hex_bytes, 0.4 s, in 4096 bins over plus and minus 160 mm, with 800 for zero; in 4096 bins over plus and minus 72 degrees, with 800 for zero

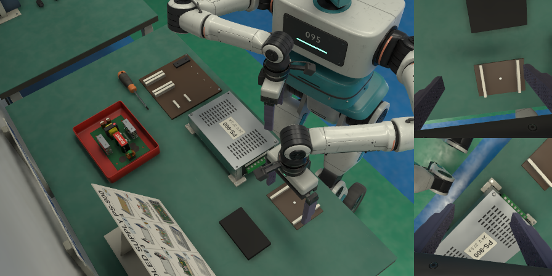R 108 1090 851, 0 100 -1, -35 -1 -94, 90. L 123 1099 576, 0 100 0, -56 0 83, 128. Base. Camera 1267, -6 81 58, 100 8 0

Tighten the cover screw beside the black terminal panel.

7B07877268008008004B2800800800800800800000800800800
